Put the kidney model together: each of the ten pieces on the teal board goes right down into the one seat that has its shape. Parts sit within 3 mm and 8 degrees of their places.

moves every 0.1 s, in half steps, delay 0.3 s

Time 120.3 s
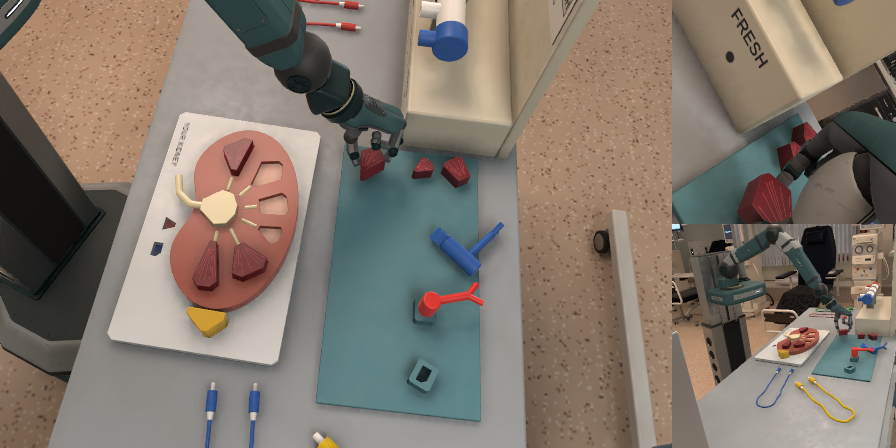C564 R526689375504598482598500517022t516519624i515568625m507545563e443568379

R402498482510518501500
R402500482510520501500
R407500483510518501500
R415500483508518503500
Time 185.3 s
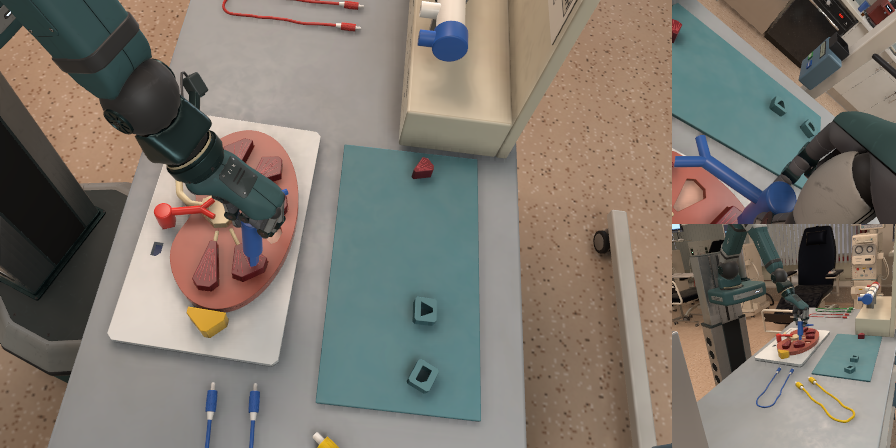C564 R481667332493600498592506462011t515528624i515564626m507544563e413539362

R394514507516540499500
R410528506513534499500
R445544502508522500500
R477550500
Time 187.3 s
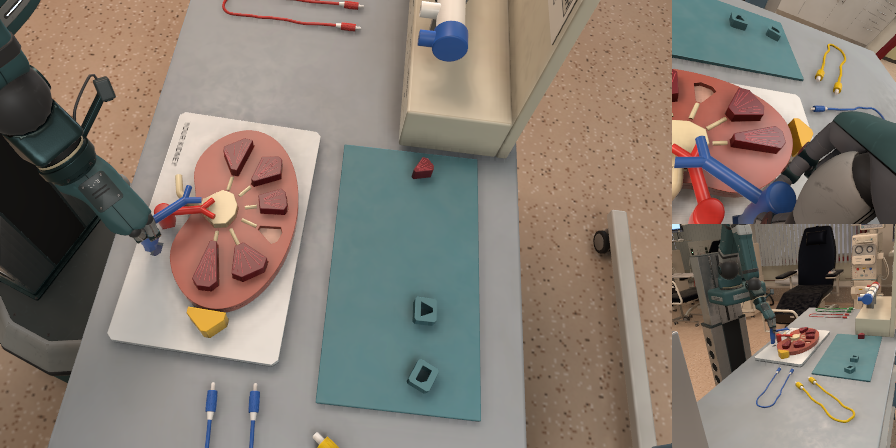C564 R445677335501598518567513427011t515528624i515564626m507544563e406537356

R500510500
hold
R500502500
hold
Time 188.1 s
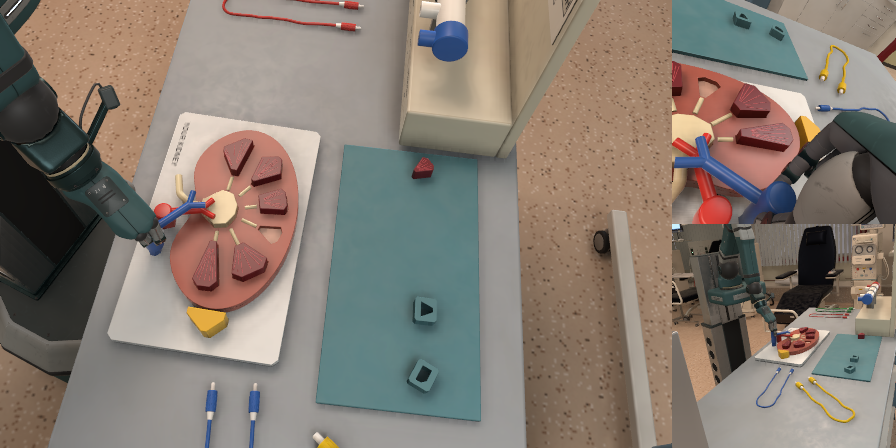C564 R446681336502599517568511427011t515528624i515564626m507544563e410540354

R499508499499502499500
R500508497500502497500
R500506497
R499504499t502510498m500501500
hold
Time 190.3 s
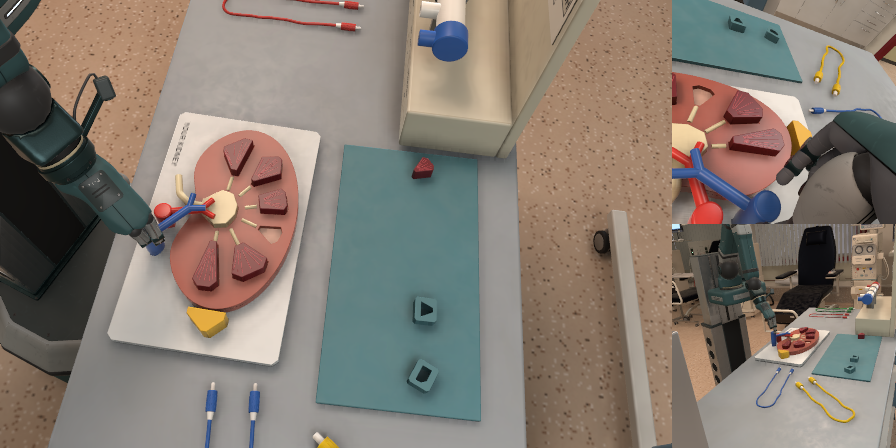C564 R446676335501598518567513426024t515519624i515574626m506543573e405536357

R602506539499478496500
R605506539499480496500
R606506541499482496500
R606506541500482494500
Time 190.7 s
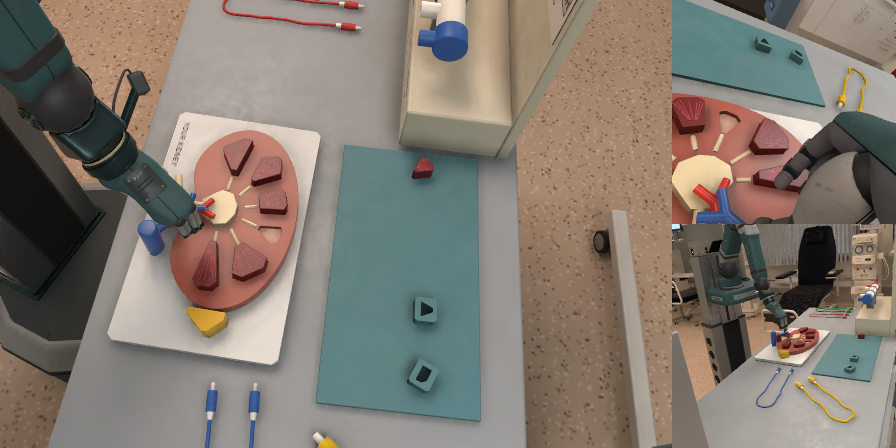C564 R462677341500598518576511436019t515523624i516570625m506544574e414540361

R605506542500484494500
R603506541500484494500
R605506539500486494500
R605508539500488494500
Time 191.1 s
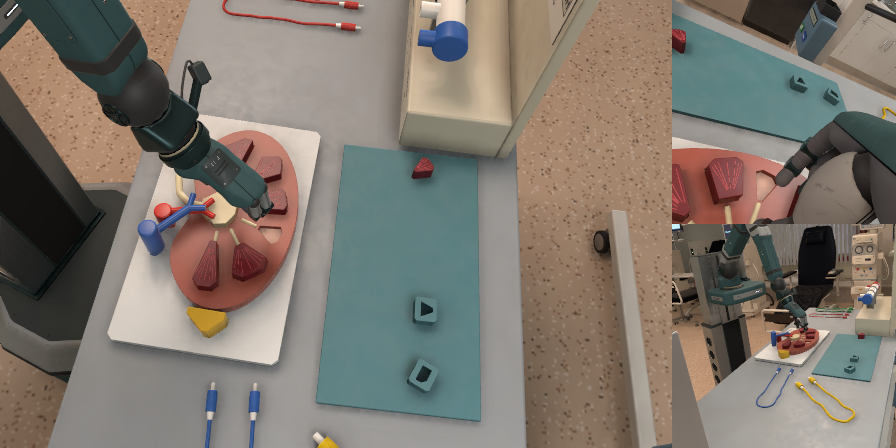C564 R481678347500599517584509446020t515522624i516572625m506544574e421544364

R605508539500488494500
R602506539500488494500
R601506538500490494500
R603506538500490494500
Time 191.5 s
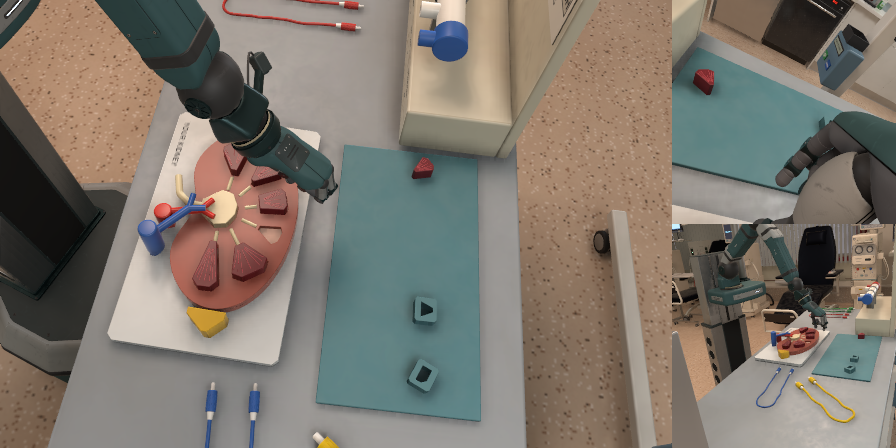C564 R503680355501599517589507455020t515522624i516572625m506544574e430552368

R603506538500490494500
R602506536500492494500
R598506535500494494500
R592506532500494494500
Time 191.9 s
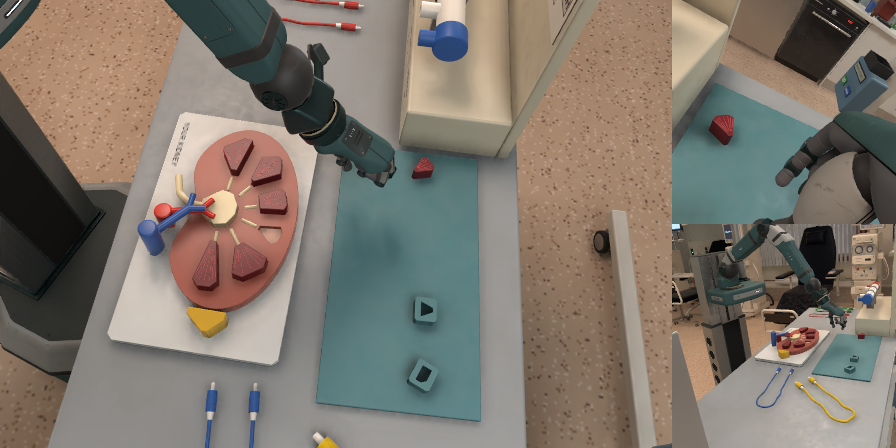C564 R524681363502599516592504462020t515522624i516572625m506544574e438562372

R576506528500494494500
R557504520
R530502510
R511500503
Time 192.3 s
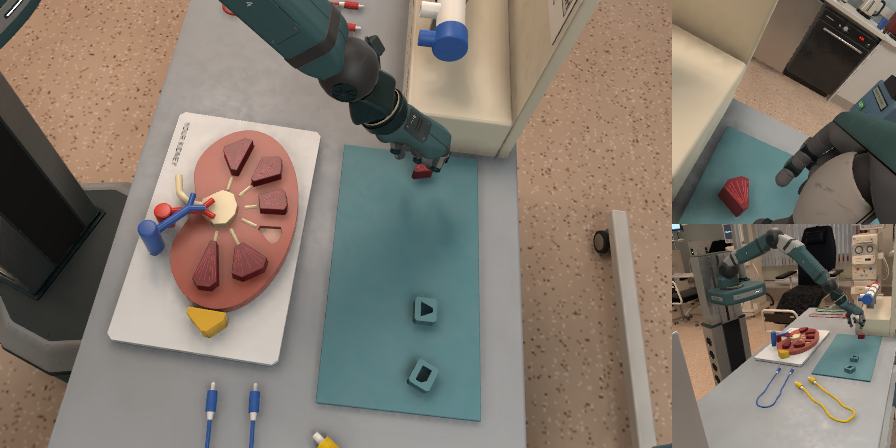C564 R546683372504599516595501468020t515522624i516572625m506544574e447578376

hold
hold
R492518503
R483536506500498500500
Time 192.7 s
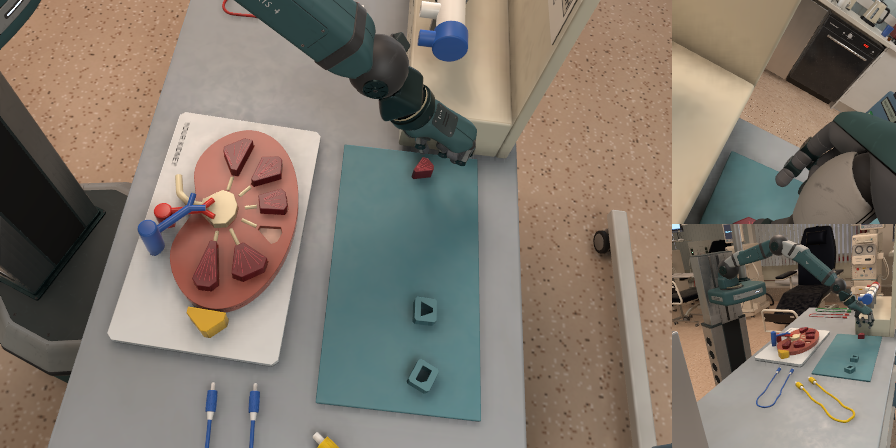C564 R552683374505598517595500469020t515522624i516572625m506544574e449582377

R482544507
R489540506
R494536503
R497528500
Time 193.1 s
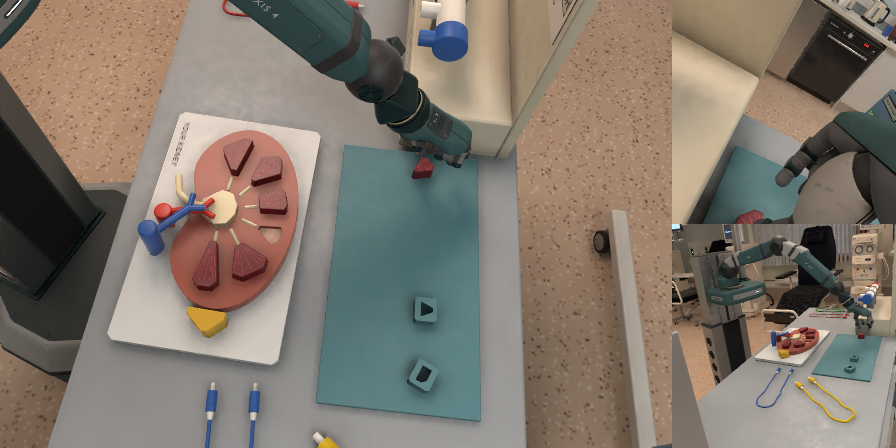C564 R550687374505598517595500469020t515522624i516572625m506544574e449583377

R499516499
hold
hold
hold
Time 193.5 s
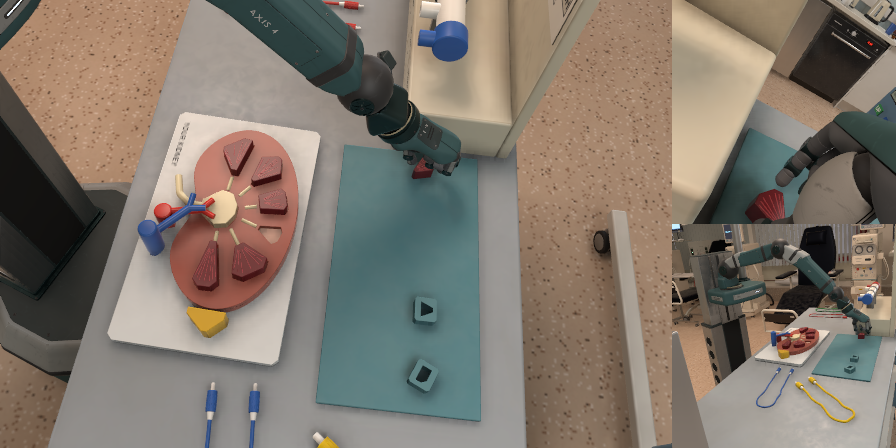C564 R549694375505598517595500469020t515522624i516572625m506544574e450587377

Rt500505500i500497500
hold
Ri499497500
Rt500504500i499497500
Rt500504500i500497500
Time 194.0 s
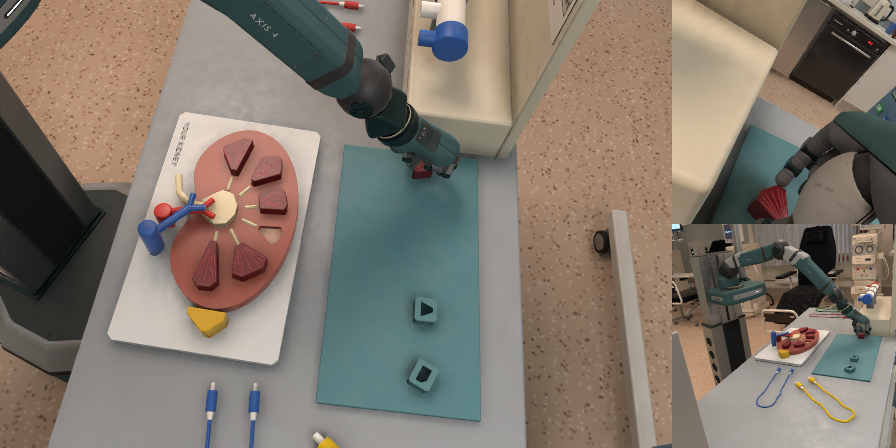C564 R549695375505598517595500469019t515523624i516571625m506544574e450587377

Rt500504500i500496500
Rt500501500i500499500
Rt500504499i500495499m500500498
R497502497503504500500i501495499m500500497
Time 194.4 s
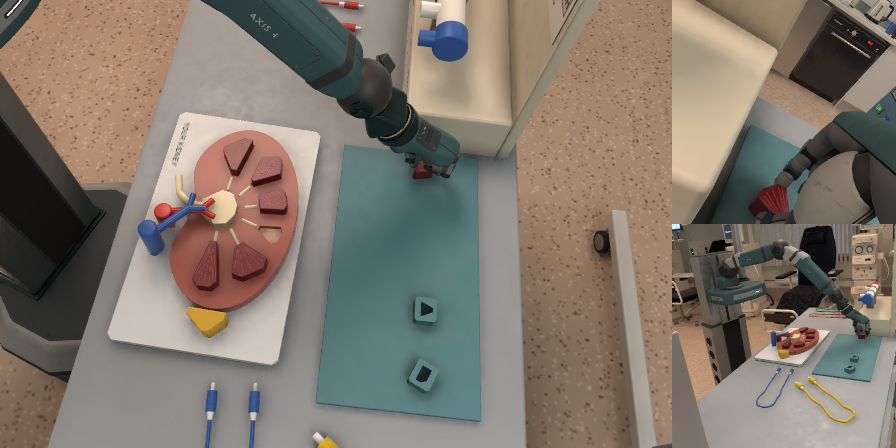C564 R549695375505598517595500469013t515528624i515568625m506544574e450587377

R494502489508514497500t500506499i501494499m500500497
R493502484516522493500i501494499m500500497
R490504484521528490500m500500497
R491504489521528490500m500500497
R493504493518524490500t501506498i501493498m500500497
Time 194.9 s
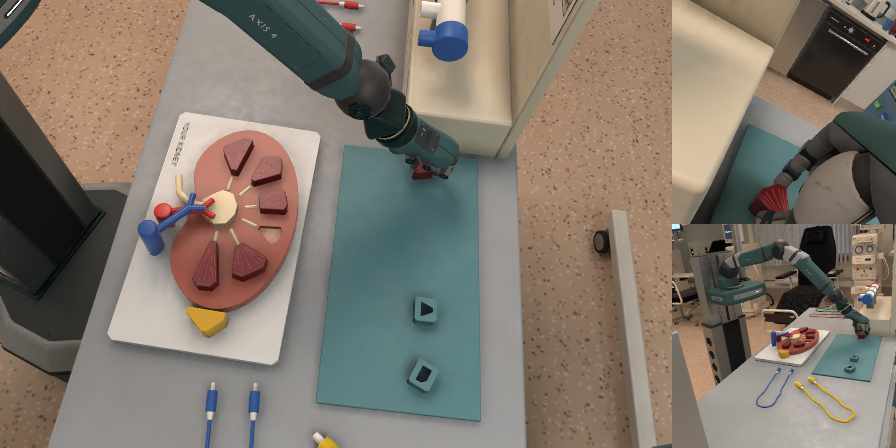C564 R548695374507598519594500465011t515529624i516567625m506544572e450587377

R496504496513516493500t501507498m500500497
Rm500500497
Rm500500497
hold
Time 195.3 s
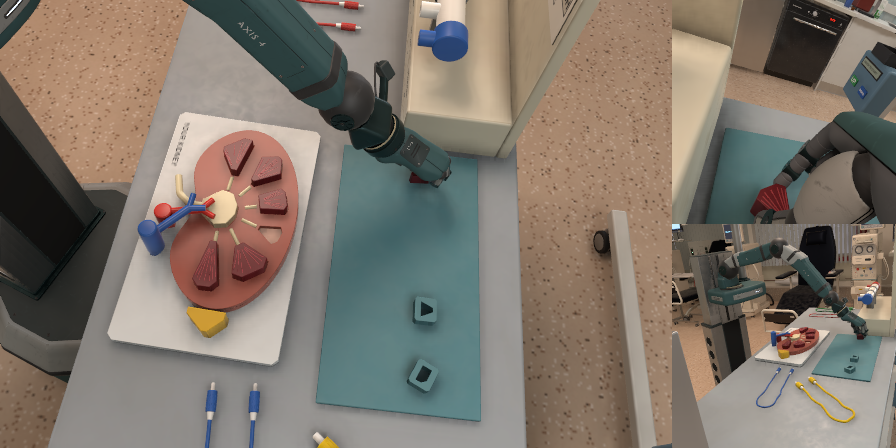C564 R547695372518594530586500448011t515529624i516567625m506544568e449585375

Rm500501498
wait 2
R500500500t500504499i500496499
Rt499500500i500499500m500499501
R500498500t500498500i500502500
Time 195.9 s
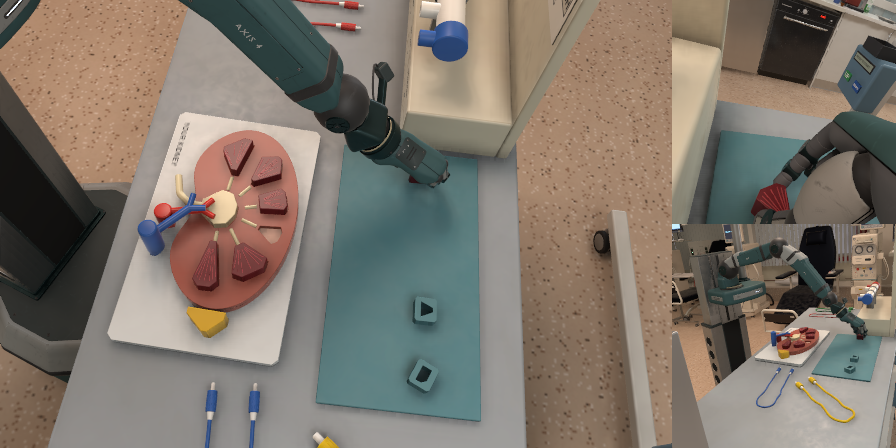C564 R547695372520593532584500446011t516529624i516567625m506545563e449585375

R500496500t500496500i500504500
R500490500t500489500i500509500m500500503
R500484500497498500500m500500506
R501484501487484501500t500494500i500504500m500499507
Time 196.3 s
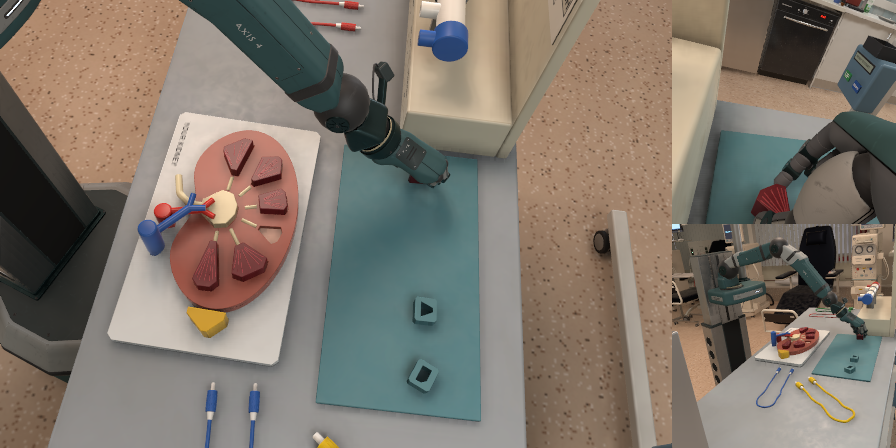C564 R547695372520593532584500446013t515528624i516568625m506544564e449585375

R501488504473470504500t500498500m500500506
R501488504460454506500m500500504
R500484506455446506500m500500503
R499484507451442507500
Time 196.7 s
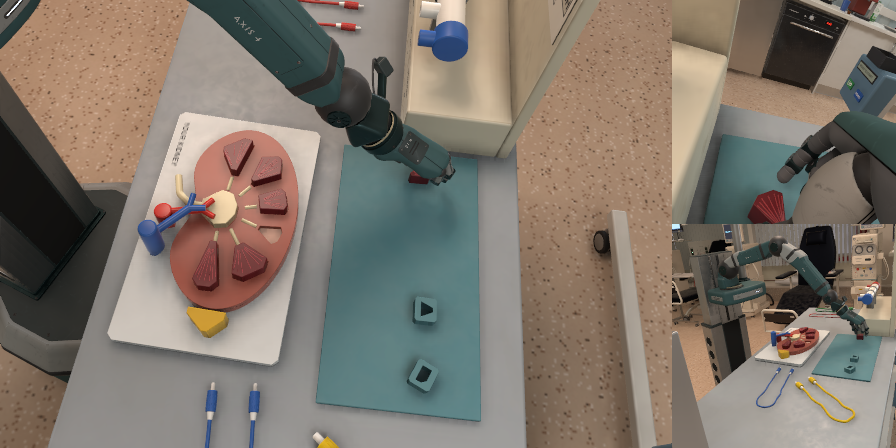C564 R547692372518595527588497452026t515518624i516576625m506543570e449583375

R500484508451440507500
R497488508452440506500
R497488508455444506500
R497490506462452504500
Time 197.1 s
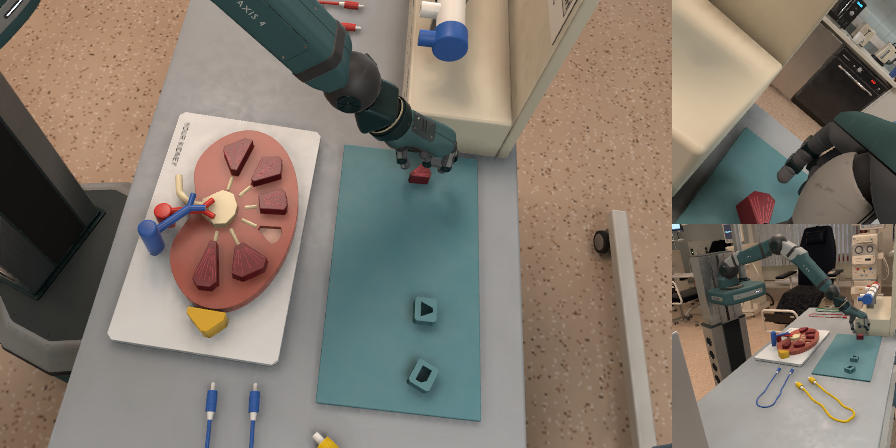C564 R547690372508600500599492491026t515518624i516576625m506543574e448581377

R499492504472464503500
R497496503484480501500
hold
R500500500
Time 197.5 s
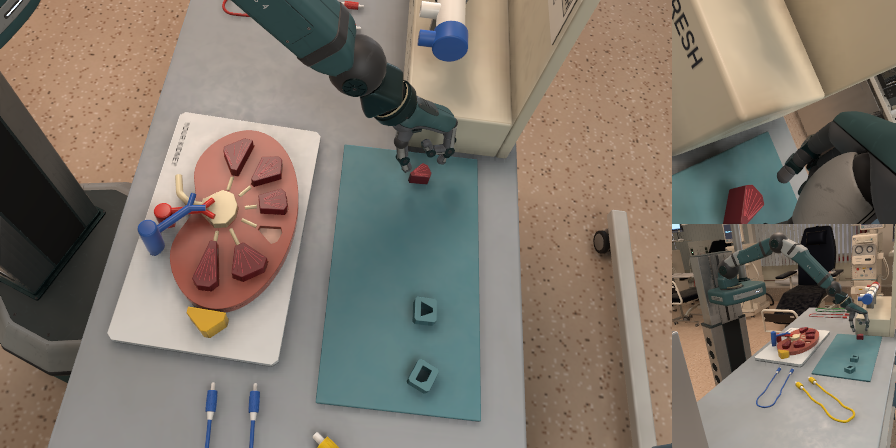C564 R546687372510596473596498529026t515518624i516576625m506543574e448579379

R500502500500500500500
R500504500
R499518499
R499534499
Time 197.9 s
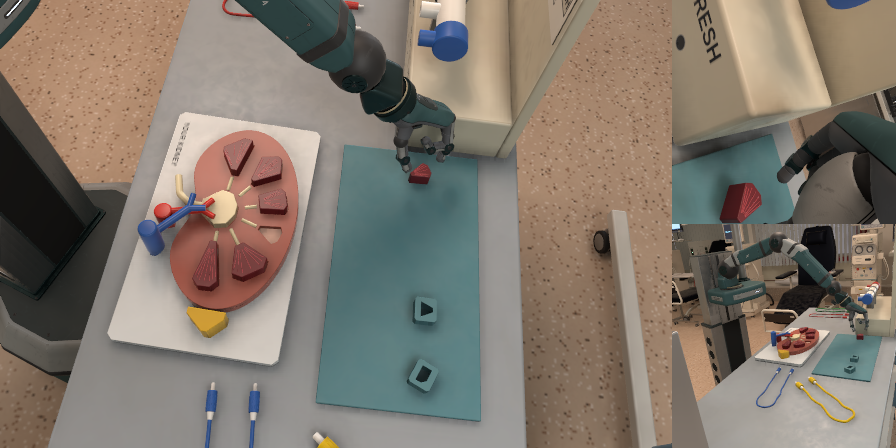C564 R546687372512594469594500535026t515518624i516576625m506543574e448579379

R500540500501502501500
R500534500
R500518500
hold
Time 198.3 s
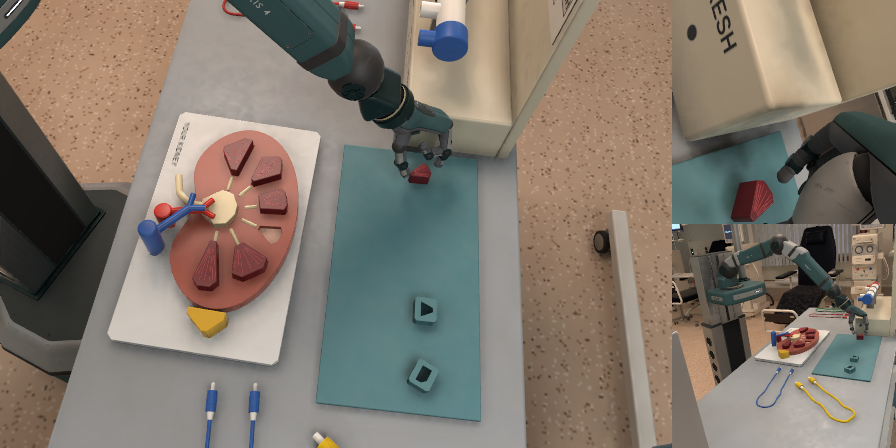C564 R546692372511594469594500535026t515518624i516576625m506543574e448581379

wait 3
Rt500505500i500496500
hold
Rt500505500i500496500
Rt500504500i500496500
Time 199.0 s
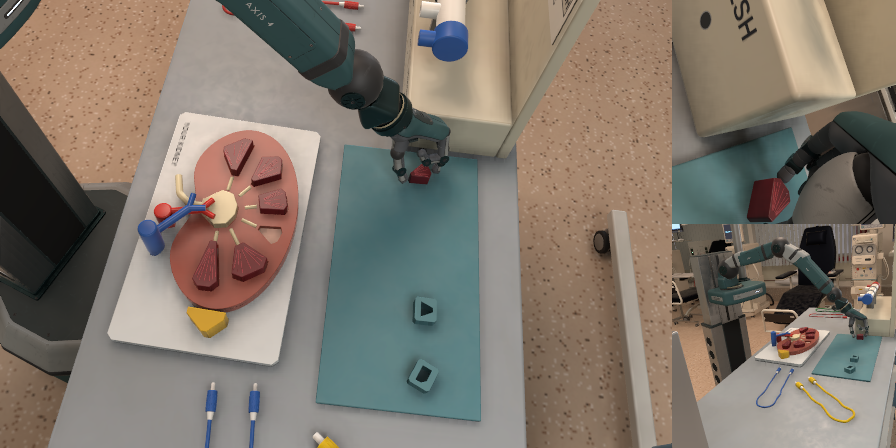C564 R546695372511595469594500534026t515518624i516576625m506543574e450585379

Rt500504500i500496500
Rt500504500i500496500
Rt500503499i500498499m500500499
Rt500504499i500496499m500500497
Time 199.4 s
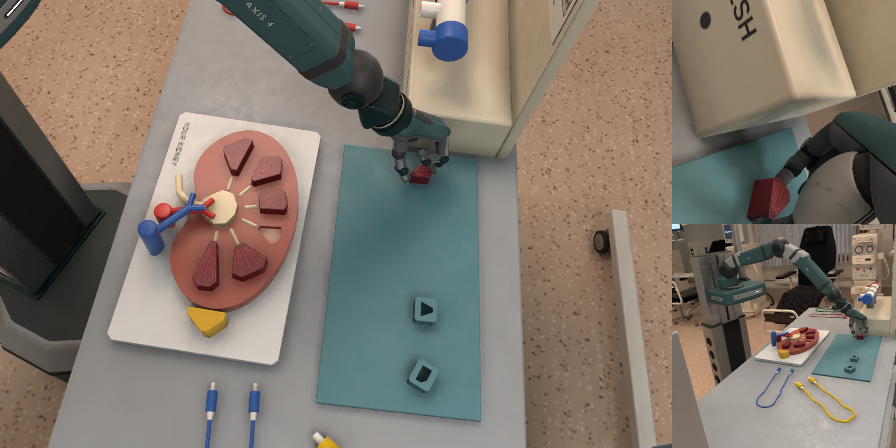C564 R546695372511595469594500534018t515524625i516571625m506543574e450585379

R501500499504506501500
R503500497511514503500t500505499i500494499m500500497
R501500496518524504500m500500497
R501500496525532506500m500500497
R501502496527536504500
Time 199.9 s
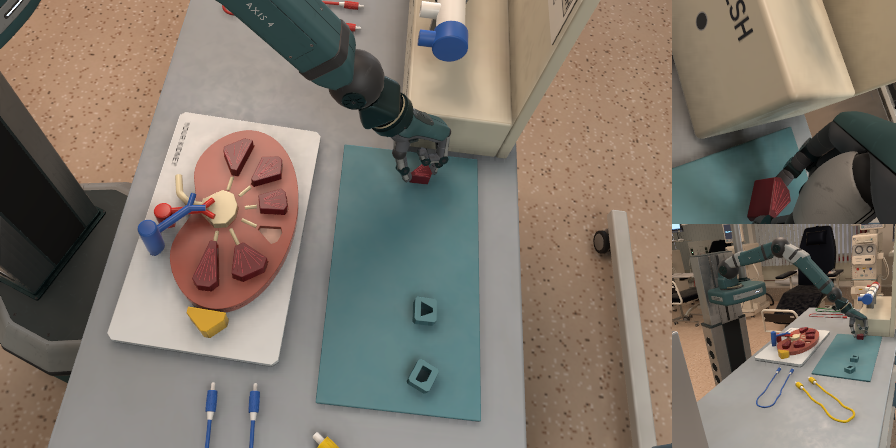C564 R546695372509596472595500530017t515525624i515570625m506543571e450585379

R501502496527536501500m500500498
R500502494527536501500
R500502494525536500500
R500502494527536499500
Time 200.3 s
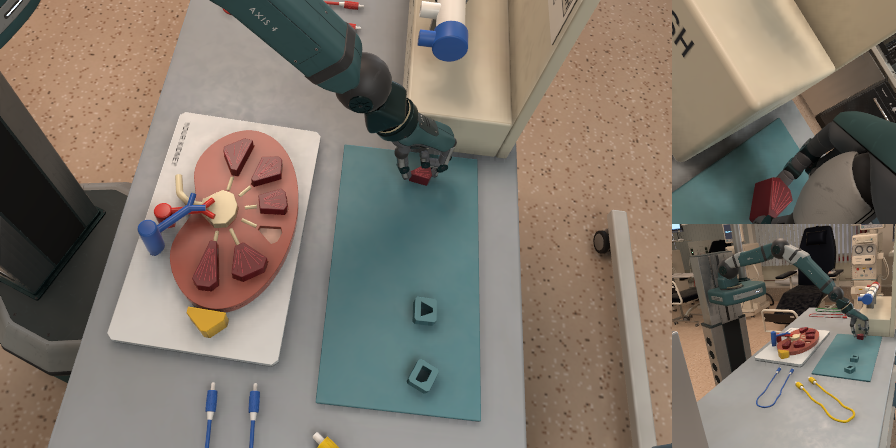C564 R546695372502599487600500509017t515525624i515570625m506543568e450586378

R497502494527536496500
R497502494523532494500
R499502496520528494500
R500502497514518497500
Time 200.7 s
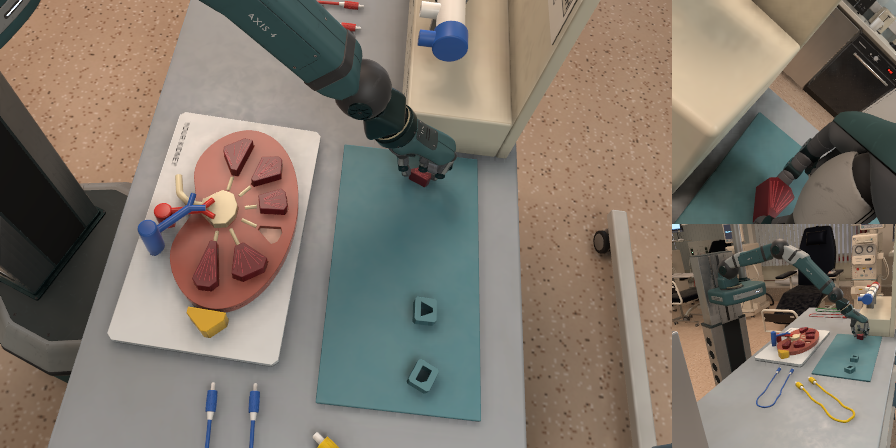C564 R546695372502600508598500480017t515525624i515570625m506543567e450586376

hold
R497486497501502499500
R493458496
R479436490499500501500
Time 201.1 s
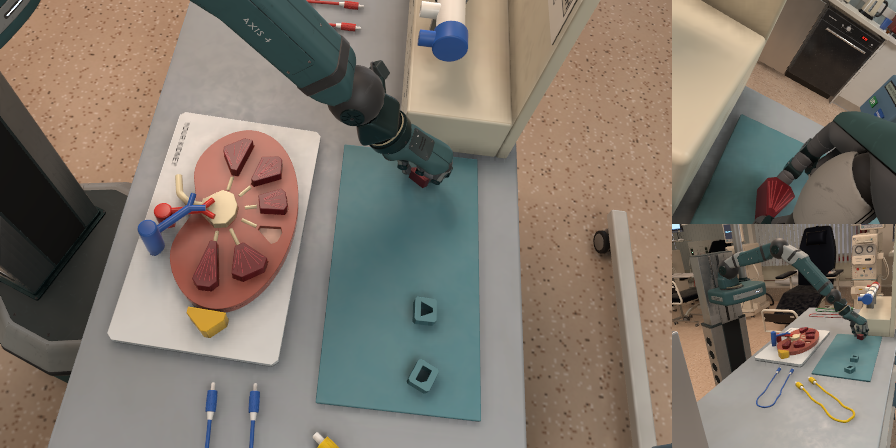C564 R546695372506598517594500466017t515525624i515570625m506543567e449586376

R453434479496500501500
R432450466496500501500
R418472458494500503500
R409490455493500504500
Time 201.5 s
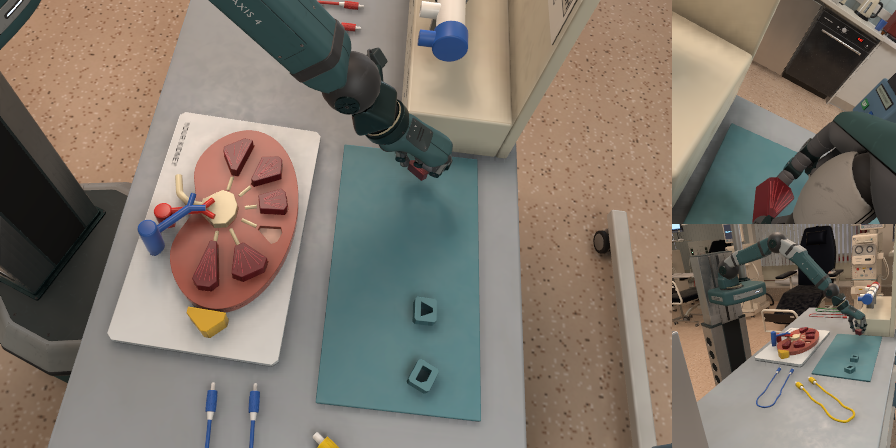C564 R542685369506598516594500466017t515525624i515570625m506543567e446574375

R405498454493502504500
R405500454494502503500
R407500452494504503500
R407502452493504504500
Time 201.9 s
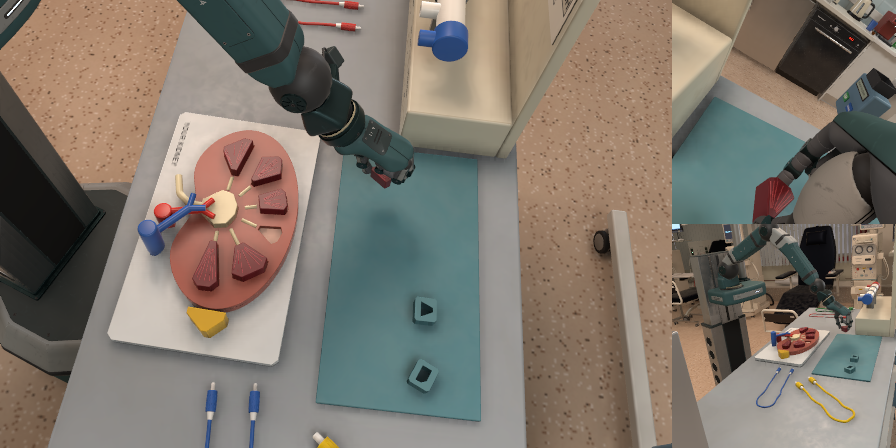C564 R526681362505599512594499465017t515525624i515570625m506543567e440564372

R407502452493504504500
R409500452493504504500
R411500454494506506500
R424504461496506504500
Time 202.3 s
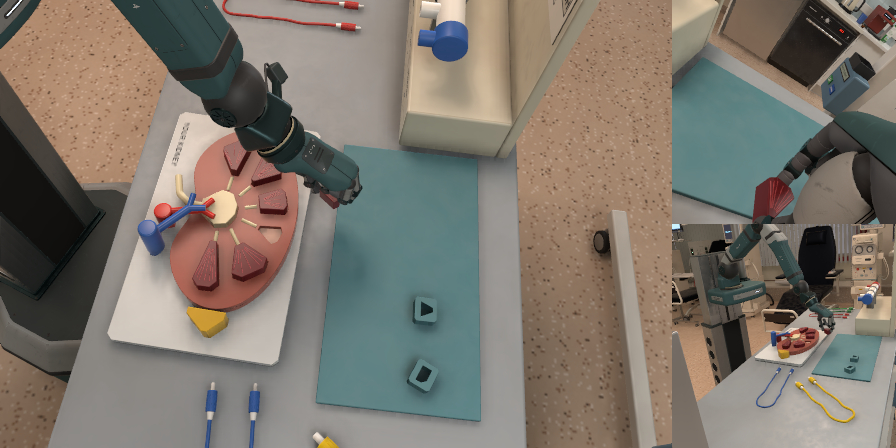C564 R504682351504600507593499463017t515525624i515570625m506543567e431554366

R443512469497504503500
R466514480
R484508490499502501500
hold
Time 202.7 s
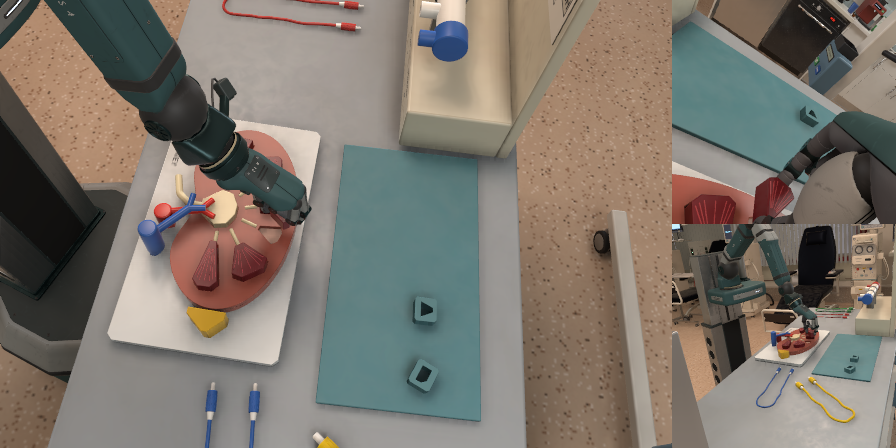C564 R490682343502600504591499459017t515525624i515570625m506543567e427550363

hold
hold
R501514499501502501500
R500526500
R500526500501502501500
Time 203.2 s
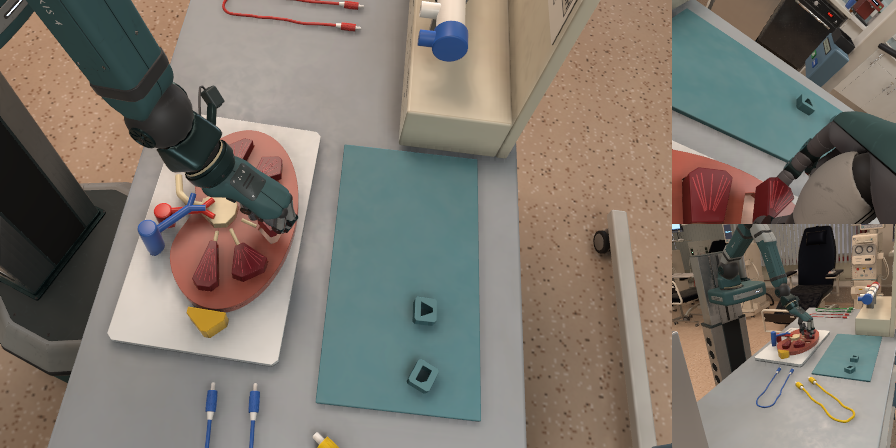C564 R487684342502600503591500459017t515525624i515570625m506543567e426550361

R500516500
R500512500
R500510500
R500508500
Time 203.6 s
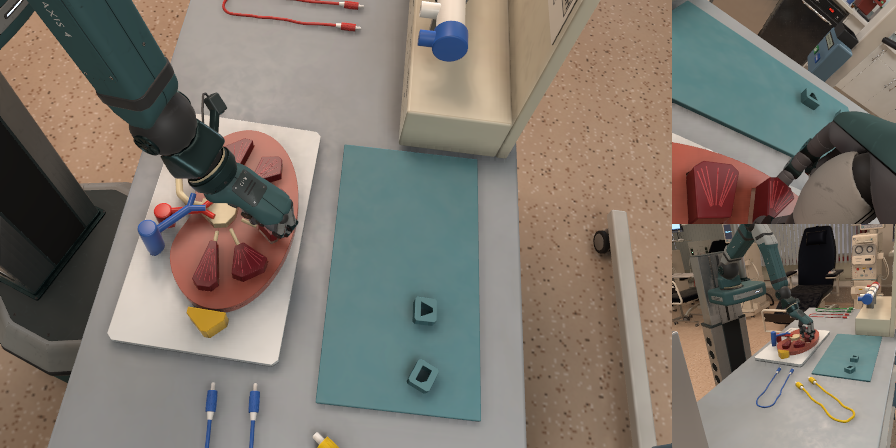C564 R487687342501600504591501458017t515525624i515570625m506543567e428553360

R500508500
hold
hold
hold
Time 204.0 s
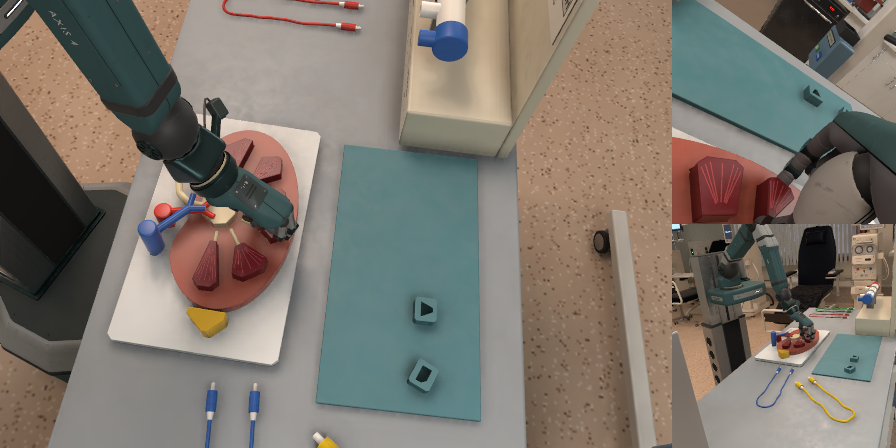C564 R487690342501600505590501457017t515525624i515570625m506543567e430555360

hold
hold
R499500501
hold
hold
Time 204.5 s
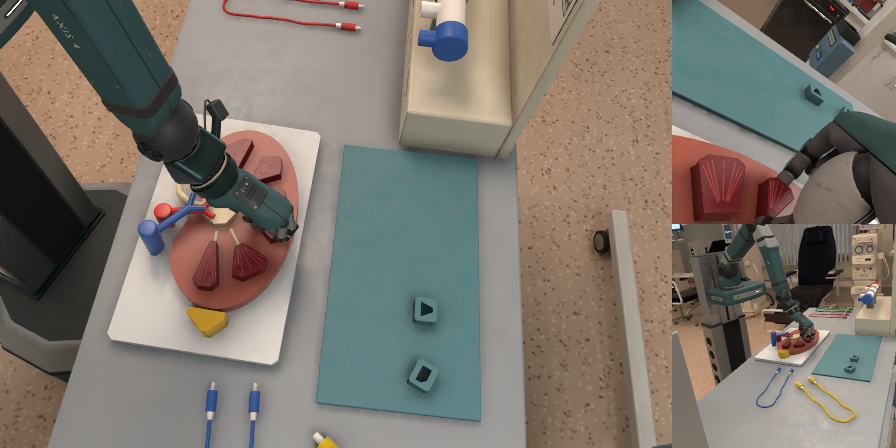C564 R487690342501600505591501457017t515525624i515570625m506543567e430555359

hold
Rt500503500i501498500
R500502500t500501500i500500501
R500500500t500498500i500502500
R500494500t500496500i500504500
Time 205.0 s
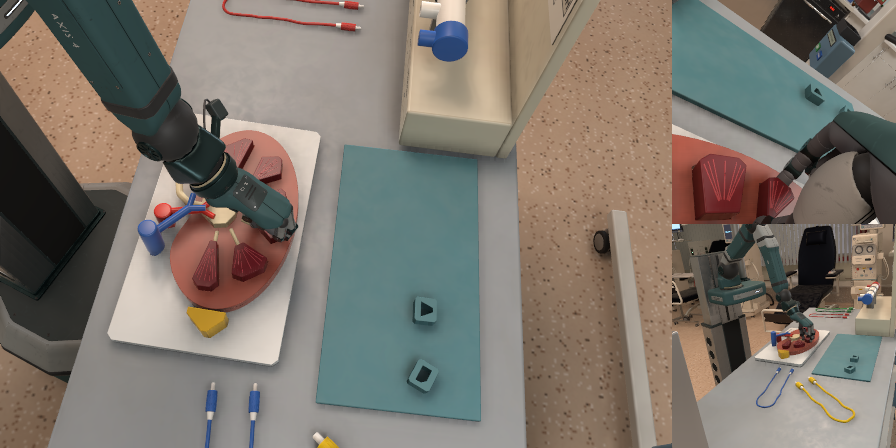C564 R487690342501600505591501457017t515525624i515570625m506543567e430555359

R500476500t500491500i500508500m500500502
R499458501t500493500i500506500m500500504
R492440503m500500505
R483432506m500500504
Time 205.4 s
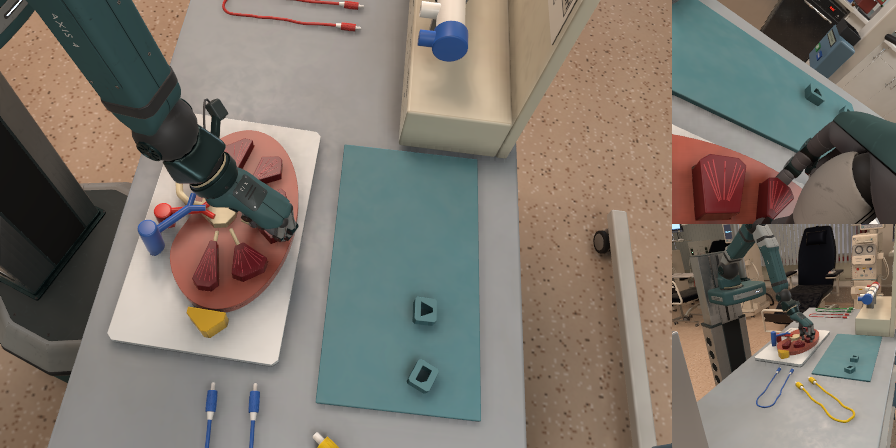C564 R487690342501600505591501457020t515522624i515572625m506543567e430555359

R473424510m500500503
R468424513499498501500
R465422513
R465426513m500500501
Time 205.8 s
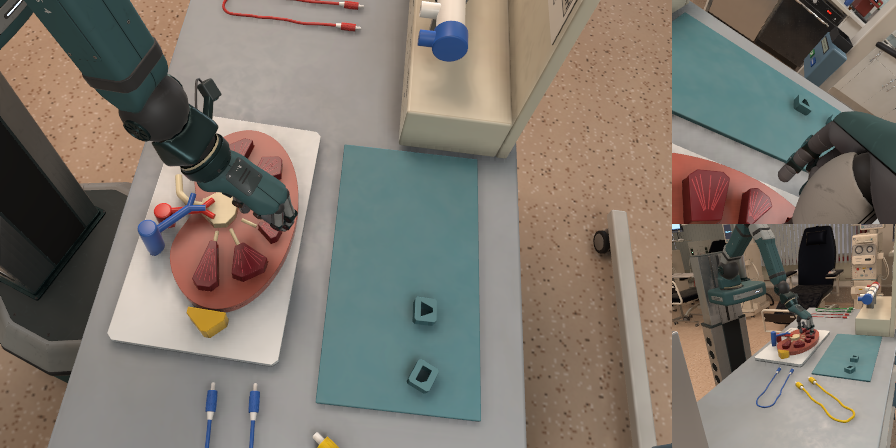C564 R485679342501600504590501457030t515516624i515578625m506543572e423546362

R469436511
R477452509499498501500
R489472506
hold
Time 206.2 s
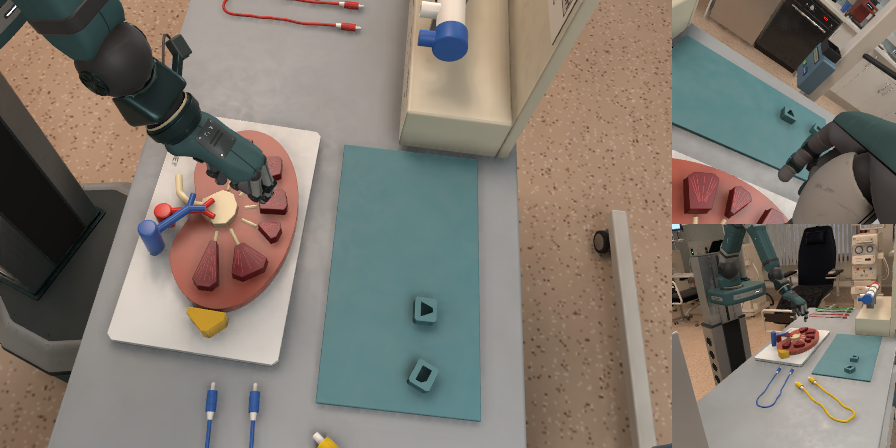C564 R477661345501600504591500458030t515515624i515578625m506543574e405532369

hold
hold
hold
hold
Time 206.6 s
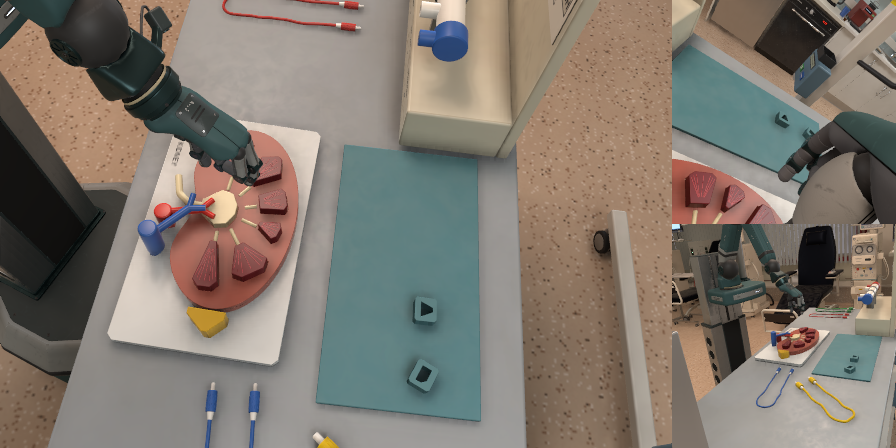C564 R475656346501600503591500459030t515515624i515578625m506543574e401530371

hold
hold
hold
hold
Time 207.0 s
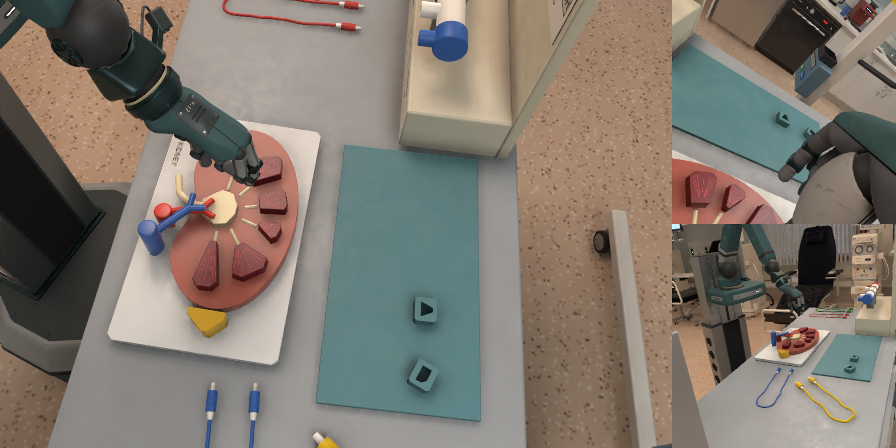C564 R475656346501600503591501459030t515515624i515578625m506543574e402530371

hold
hold
hold
hold
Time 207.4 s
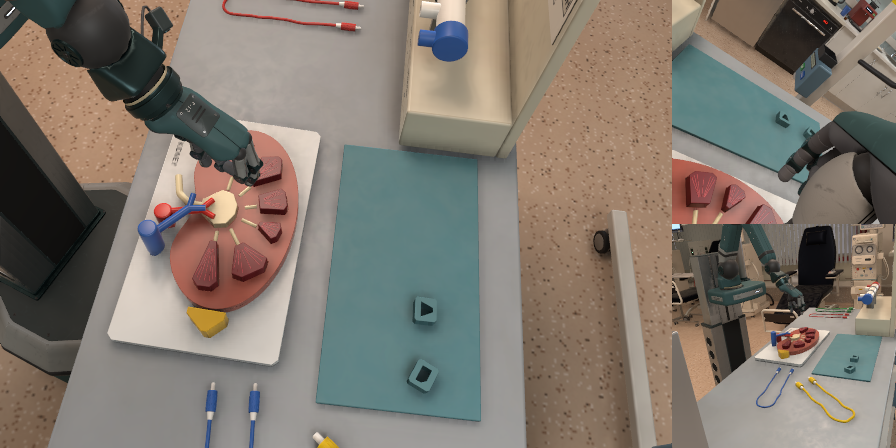C564 R475656346501600503591501459030t515515624i515578625m506543574e402530371

done
